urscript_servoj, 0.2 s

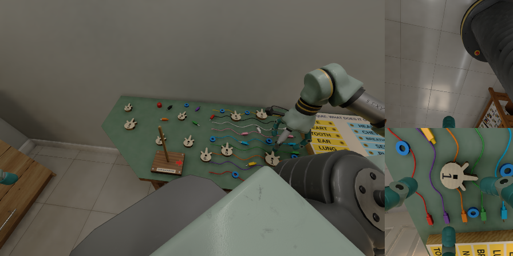R joints 115 119 -109 130 -135 127 -127, 167 -495 128, -6 11 -99, 10 -99 -12, 76, tips 0 -46 146, 40 23 147, -40 23 147. L joints 124 54 -94 125 -101 120 -58, 348 239 340, 0 0 -100, 0 -100 0, 142, tips 0 82 147, 71 -41 147, -71 -41 147. Torso joints 328. Base. Head -34 50. Camera 86 -44 598, 53 -36 -77, -56 -83 0
servoj([1.9988, 2.0820, -1.8946, 2.2715, -2.3586, 2.2159, -2.2216]) # right
rq_move(119) # right
set_thumb([0.000, -0.046, 0.146]) # right
set_index([0.040, 0.023, 0.147]) # right
set_middle([-0.040, 0.023, 0.147]) # right
servoj([2.1724, 0.9404, -1.6438, 2.1882, -1.7603, 2.1000, -1.0175]) # left
rq_move(0) # left
set_thumb([0.000, 0.082, 0.147]) # left
set_index([0.071, -0.041, 0.147]) # left
set_middle([-0.071, -0.041, 0.147]) # left
set_torso([0.328])
set_base([0.000, 0.000, 0.0000])
set_head([-0.5986, 0.8768])

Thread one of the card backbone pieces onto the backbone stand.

servoj([2.0344, 2.0789, -1.9305, 2.2770, -2.3705, 2.2176, -2.2908]) # right
servoj([2.1731, 0.9402, -1.6437, 2.1876, -1.7598, 2.1009, -1.0180]) # left
set_base([0.000, 0.000, -0.0001])
